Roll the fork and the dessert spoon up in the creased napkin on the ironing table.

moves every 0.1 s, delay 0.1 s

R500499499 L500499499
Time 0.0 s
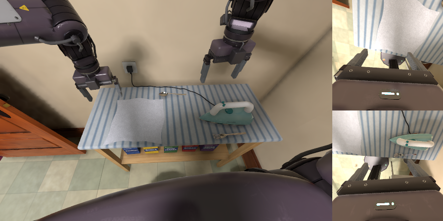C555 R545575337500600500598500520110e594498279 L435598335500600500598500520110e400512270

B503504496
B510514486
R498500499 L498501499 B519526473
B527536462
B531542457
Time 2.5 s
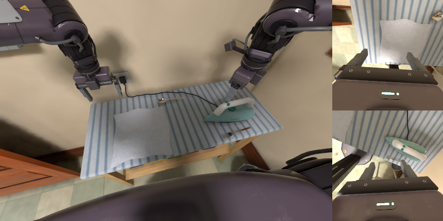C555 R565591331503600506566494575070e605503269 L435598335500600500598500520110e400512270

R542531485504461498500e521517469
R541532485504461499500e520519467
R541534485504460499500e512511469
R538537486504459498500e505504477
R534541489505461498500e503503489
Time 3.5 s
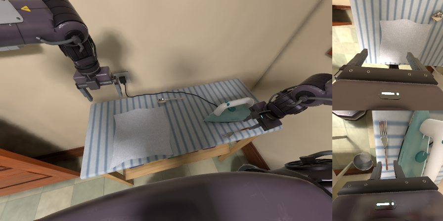C555 R598637323494598516467483593032e620520254 L435598335500600500598500520110e400512271

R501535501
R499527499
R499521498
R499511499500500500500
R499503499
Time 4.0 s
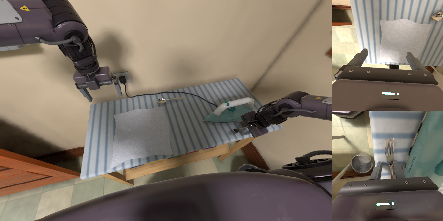C555 R599654324494599516467483593032e624534261 L435598335500600500598500520110e400512271

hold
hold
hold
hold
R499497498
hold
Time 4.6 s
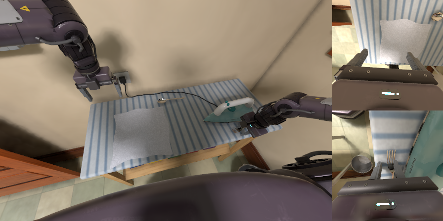C555 R599654324494599516467483593032e624535261 L435598335500600500598500520110e400512271

hold
hold
R506494505500500500494
R514490512
R523492515
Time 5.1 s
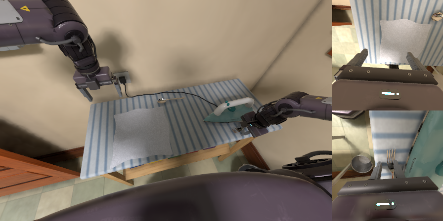C555 R600653325494599516468483593032e624534261 L435598335500600500598500520110e400512271

R528498514
R524504509
R515508505
R507505502
hold
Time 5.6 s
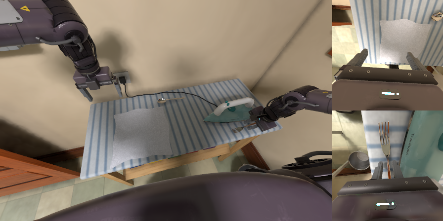C555 R611653332494599516467483593026e624538262 L435598335500600500598500520110e399512270

hold
hold
hold
R500500498
R500501499
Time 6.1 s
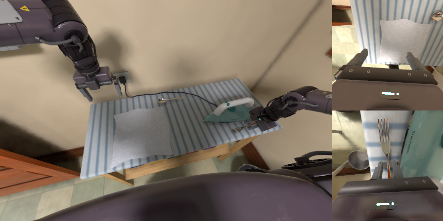C555 R612654332494599516468483593026e624538262 L435598335500600500598500520110e400512271

R500502499
R500502499
R501503499
R500503499
R499503499
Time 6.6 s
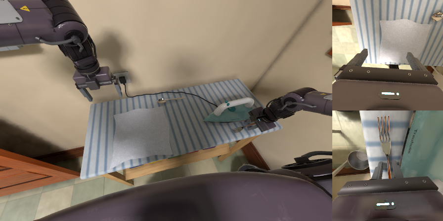C555 R613656332494599516468483593026e624540263 L435598335500600500598500520110e400512271

R499503499
R499503499
R499499499
hold
hold
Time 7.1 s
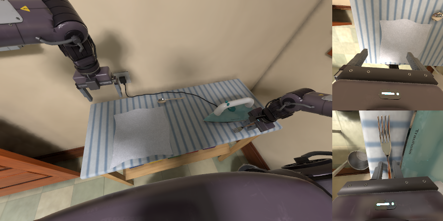C555 R613657333494599516467483593026e625541263 L435598335500600500598500520110e400512271

hold
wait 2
R500498499
R500498498501500500474
R499498498
hold
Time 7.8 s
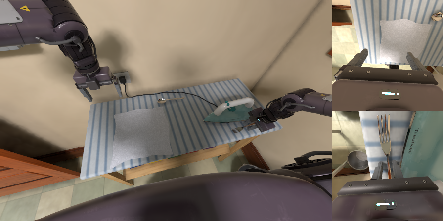C555 R613656333494598516468483593026e624540263 L435598335500600500598500520110e400512270

hold
hold
hold
hold
hold
R497486494 L493507500500512500460
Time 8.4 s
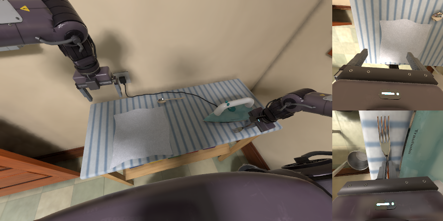C555 R613656333494598517468482593006e624540263 L435598335500600500598500520110e400512270

R492474490 L485516502500526500460
R474474487500501500500 L477525503500538499460
R454482485 L472530504500547499500
R443490485499502500500 L471533505500551499500e492520507
R439495486499502500500 L472533505500553500460e489527508
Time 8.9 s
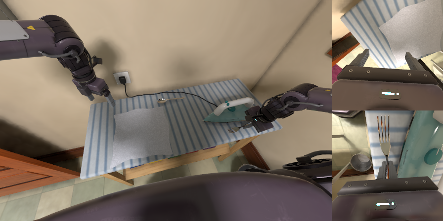C555 R601647328494598517468482593006e623531260 L426608337501600499594499467102e398515271

R438497486500502500500 L474533506500553500460e490529508
R438497485500502500500 L478532507500550500469e494528509
R437497486500502500500 L487535508500538500500e499530512
R440496488500502500500 L497537510501525500500e506528516
R453497493500502500500e485567523 L504530510501513500500e510521515
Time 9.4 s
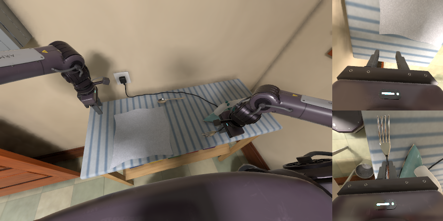C555 R564645320495598517473483595006e625551265 L414630342500600498528498404042e394530276

R466498497e484541524 L508521508
R471498499e484522527 L510517507
R472499498e484507531 L509516506
R471499500500501500500e483498534 L509515505
R467499503e479496538 L507514505500500500500
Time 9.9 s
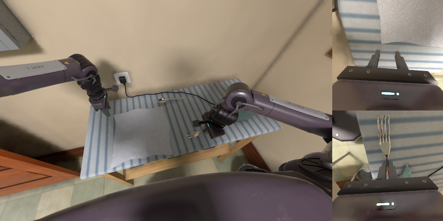C555 R546644319496598517474483595006e617571278 L419642347500600499521499402042e398539282

R465499505e474494540 L507512505
R464498507500501500500e470495539 L507511504
R454499511e459491545 L504506502
R444500516500501501500e447486548
R440499520e439478545
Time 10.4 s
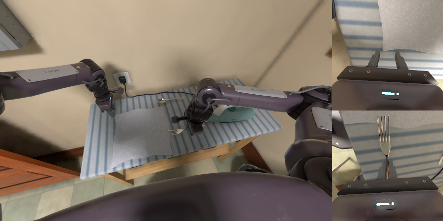C555 R523644323496599517476483596006e600568300 L422647349500600498521498402042e403543286

R439499520500501500500e436474538
R439499520e434469530
R440499520500501501500e433475520
R441499521e435488511
R441500520
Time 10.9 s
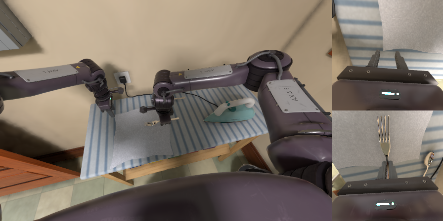C555 R491645335497599516478483596006e566554319 L422647349500600498521498402042e403543285

R441500520501501501500
R445503518
R460511513
R478522506
R492524502
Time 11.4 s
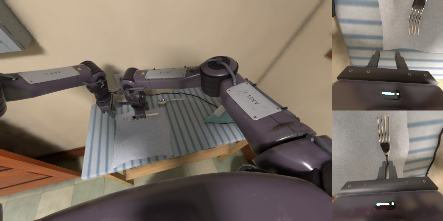C555 R464650345497599517479483596006e536557318 L423649349500600499521498402042e404544286

R500519499500500500510
R503510499500500500508 L502499499
hold
R501499498
hold
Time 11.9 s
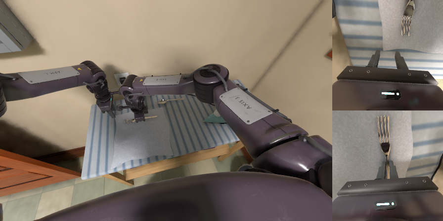C555 R462657346497599517479483596015e531562316 L423649349500600499521499402042e404544286

hold
hold
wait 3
R503500499 L502498498
hold
L501498498
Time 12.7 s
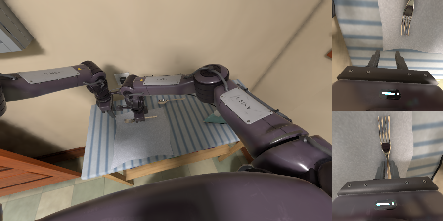C555 R463657346497599517479483596014e532562316 L423649349500600499521498402042e404544286

hold
hold
R502485499
R505473502500500500518
R520475513500501500500
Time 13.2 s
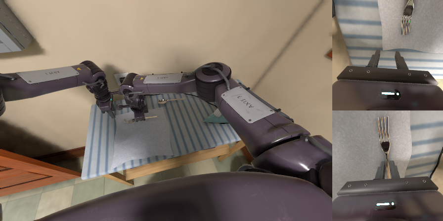C555 R463653346496598517479483596014e533561316 L423649349500600499521498402042e404544285

R535485525
R544492534
R547495536
R549497536500501500500
R548497536e524495501
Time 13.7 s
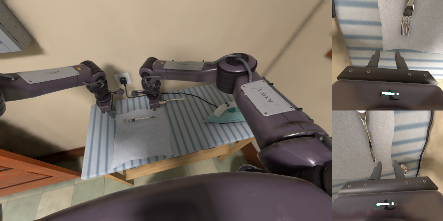C555 R483647362497599517480483597032e547556319 L423649349500600498521498402042e403544285

R547496536500501500500e518493500
R546497535
R540507529
R531517522
R517521513
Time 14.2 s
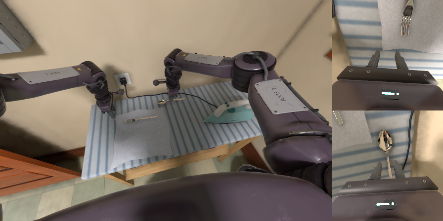C555 R507649381497599516482483597032e558555320 L422649348500600499521499402042e403544285

R506520504
R502513498
R501503498501501500500
hold
hold
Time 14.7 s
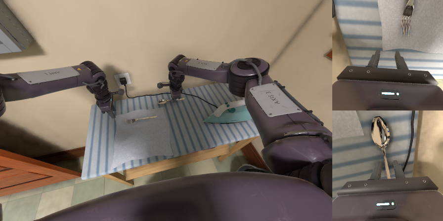C555 R510656383497599517482483597032e558560319 L423649348500600499521499402042e403544285

R501503497500498500500e498507500
R501506495500497500468
R502504496500498500500
hold
hold
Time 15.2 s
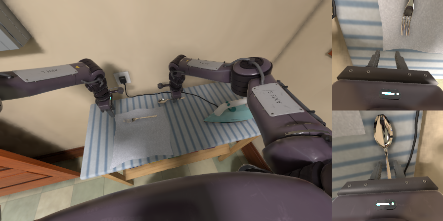C555 R510656382496598517479483596032e559559319 L422647349500600499521499402042e403542285

R500500498
hold
hold
hold
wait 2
R499486498
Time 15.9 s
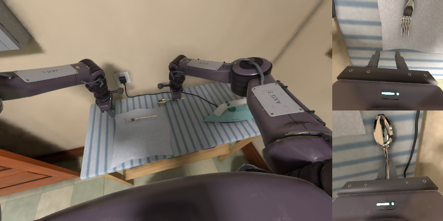C555 R510656383497598517479483596007e559559319 L422647349500600499521499402042e403543285

R497474495
R487472486
R476479473
R465487464
R460496460
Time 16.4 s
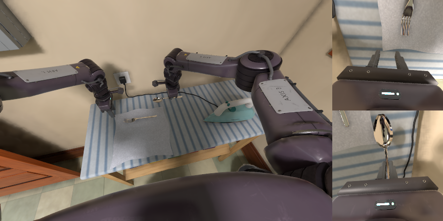C555 R504646376496598517479482596007e561554319 L422647348500600498521499402042e403542285

R458500458
R458500458e473502501
R459499458
R460499458
R460500459
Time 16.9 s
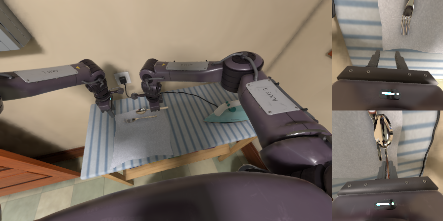C555 R479646352497598517479483596007e551555320 L423647348500600498521498402042e403543285

R463502462
R475513474
R489523487
R498523495
R501516498500500501510
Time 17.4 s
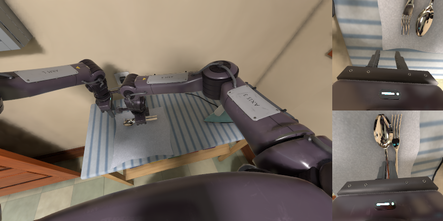C555 R465653338497599517479483596007e537561318 L423647349500600499521499402042e404543285

R502508500500500500507
hold
hold
hold
R501499499
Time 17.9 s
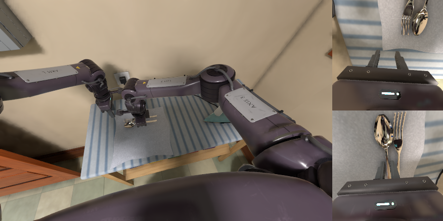C555 R465656338497599517479483596014e536563317 L423647349500600499521499402042e403543285

hold
hold
R502487500e501492501 L503501499
R505475503499500500528e505485503 L504504499
R517479516496500500500e512488504 L505506500
R530490529493500499500e514493504 L506506500
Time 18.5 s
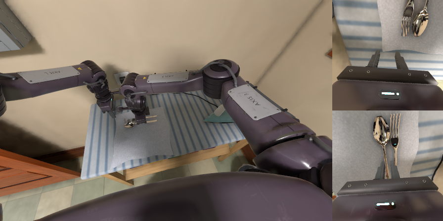C555 R466650340497599516479484596014e537560318 L424649349500600498521498402042e404543286

R536496538492501499500e511494503 L506507501
R536499538492500498500e502490501 L506508500
R533503534492500498500e492488499 L505507500
R528507528493500499500e487497499 L504505499
R518513517e488507498 L503503499
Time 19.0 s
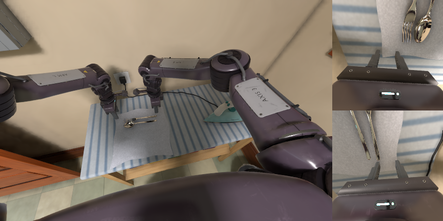C555 R484649359500600500480500598042e542554319 L426653349500600498521498402042e406546287

R509517507e489512498 L503503499
R503512500
hold
hold
hold
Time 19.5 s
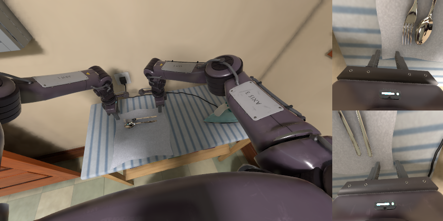C555 R487656363500600498479502598042e540557318 L427655349500600499521499402042e407548288

R501500499 L501499499
R501504499 L502503500
R501507499 L502506502
R501506499 L501503501
R501503499500500500500
R501502498 L500499498
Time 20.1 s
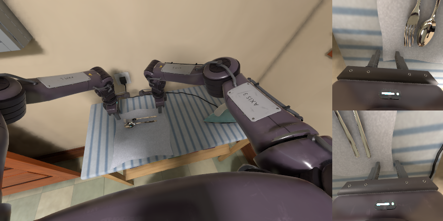C555 R487658363500600498479502598042e538559318 L427657350500600498521498402042e408549288

L500501498
R501502498 L501503499
R501502498500500500491 L501502499500500500492
R501502497 L501500498
R502502495500500500483 L501499496500500500483
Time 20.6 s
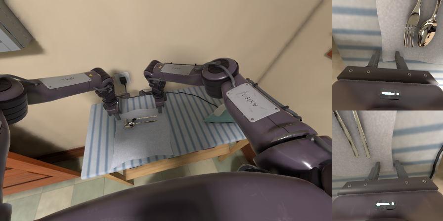C555 R487658364500600498480502598042e538559318 L427658350500600499521499402042e408550289

R502502494 L501499495
R502502495501500500490 L501499495500500500479
R502502496501500500490 L502500496
R502503496500500501490 L502500496500500500493
R502503496500500501492 L501500496
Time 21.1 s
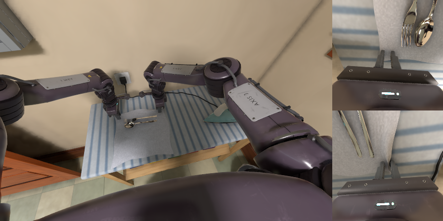C555 R488658362501600498479502598016e539559319 L428658349500600499521499402017e407549288

R502502495500500500494 L501500496500500500491
R502503495 L501500495
R502503494 L501500495
R502502494 L501501496
L501502497
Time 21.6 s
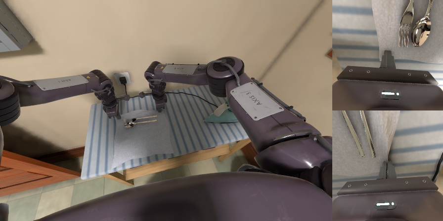C555 R488658360501600498479502598003e541559319 L428658347501600499521499402000e405549287

hold
hold
L501503497
hold
hold
L501495499499500500540
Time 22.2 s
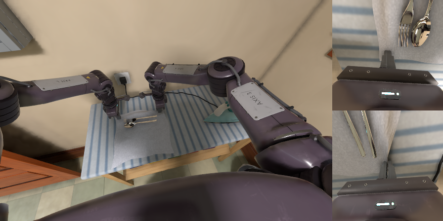C555 R488658360501600498479502598003e541559319 L428658347500600499521499402000e405549287

L501491501498500500540
L500492507499500500540
L499496510500500500540
L499498506500500500530
L500499501
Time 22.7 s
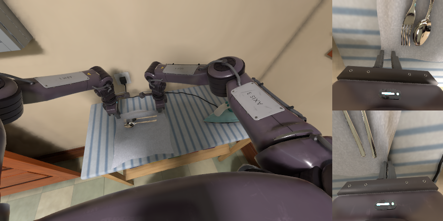C555 R488658360501600498479502598003e541559319 L427656350500600498521498402026e407549288

hold
hold
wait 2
L500502499
L501507498
L501508498
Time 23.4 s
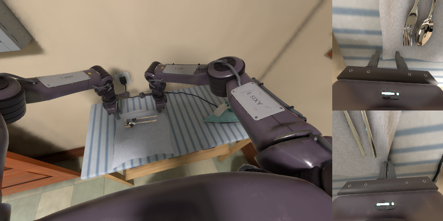C555 R488658360501600498479502598003e542559319 L427656350501600498521497402042e408549289

L501505498
L501501499
hold
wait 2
L501502498500500500492
L501502496
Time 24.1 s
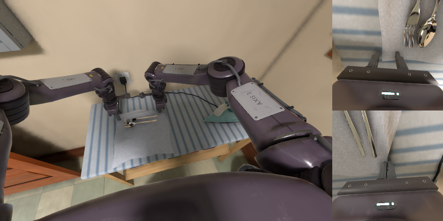C555 R488658360501600498479502598002e541559319 L427658350500600498521498402042e408551289

L502502495500500500483
L502502494
L501502496501500500490
L501502495
L501502496500500500492
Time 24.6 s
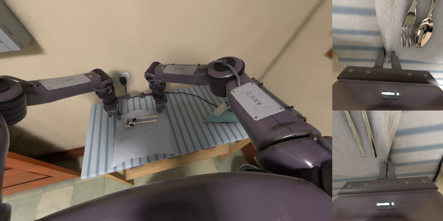C555 R488658360500600498479502598002e541559319 L428658349500600498521498402017e407550289

L501502495
L501502496500500500495
L501502495
L501503494
hold
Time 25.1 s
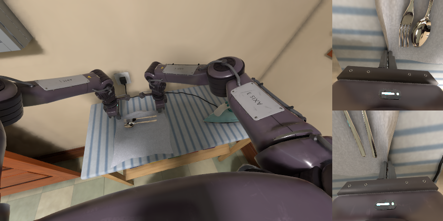C555 R488658360501600498479502598002e541559319 L428658347500600498521498402002e406550288

L501502496
hold
L501503497
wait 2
R502499497501500500500 L501499496501500500500
R502495496 L501495495502500500500
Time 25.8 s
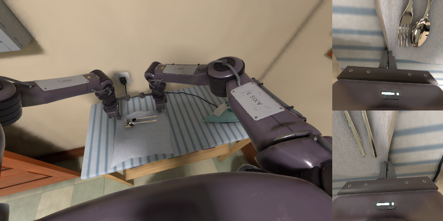C555 R488658360501600498479502598002e541559319 L428658347500600498521498402002e405550287

R502489494501500501500 L501488494502500500500
R502483490503500501500 L502483491503500501500
R504483486510500502500e528496502 L503482487510500502500e476494482
R504482485518500503500e539502500 L503482485518500504500e466498473
R505485482523500505500e539503498 L503485482524500505500e467498471
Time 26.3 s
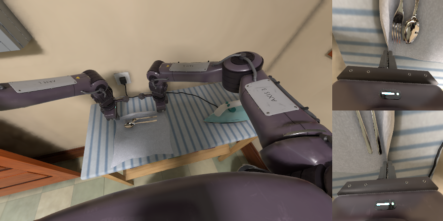C555 R489652356499600506479494598002e551555319 L429652342499600507521507402002e397546281

R505491477526500506500e534507496 L505492478527500506500e471500471
R505498475528500506500e525513495 L506499476528501506500
R504503478529500506500e513513496 L507503480529501505500e477524472
R503505484526500506500e504512497 L505505484526500504500e480530471
R502505488519500504500e499510499 L501506488519500504500e488522481
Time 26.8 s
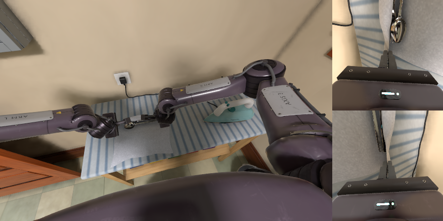C555 R491650344488581557483442580002e567560319 L432650332489581558516559421002e380550265

R502505490514500503500e496508499 L501506491514500504500
R502506491513500502500e492506502 L503506492513500503500
R504506490510500502500e492504501 L503505490510500502500e508499514
R504506486505500501500 L502505486e504504507
R503505488502500500516 L502504488502500500516e501507502
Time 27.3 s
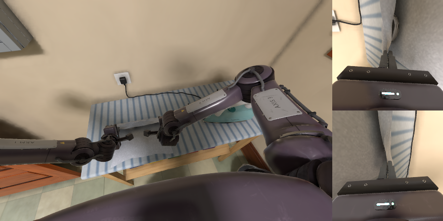C555 R493653339484565575487424563002e565564318 L432653326484565574513576436002e380554263

R502502493 L502502494e502504502
R501500498
hold
hold
hold
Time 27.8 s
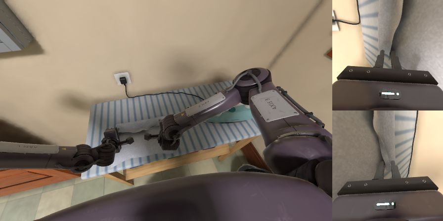C555 R493654337485564575487423563018e565567318 L433654324484564575513577437018e380556264

hold
hold
R502492489497500500500 L503492490497500499500e489503483
R504486480494500499524 L506486481494500498524e480508465
R505487479491500498500e517528488 L506487477492500498500e480516457
R504491481489500498500e505518492 L505492479489500498500
